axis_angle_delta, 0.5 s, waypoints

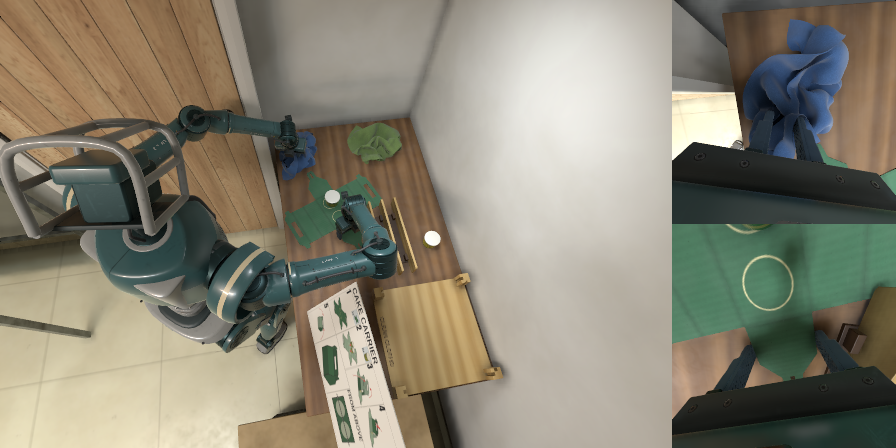R 455 -293 13, -1 -1 -100, 89 -46 0, 83. L 615 62 58, 25 12 -96, 38 -93 -1, 29. Base. Camera -24 -460 1179, 37 18 -91, 51 -86 4

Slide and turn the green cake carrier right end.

right position: -4.6 2.5 0.0; rotation: 0.02 -0.01 1.00 7.3; gripper: 7.4
left position: -0.5 -0.2 2.1; rotation: -0.19 0.97 -0.13 0.1; gripper: 4.2
base: 0.0 0.0 0.0
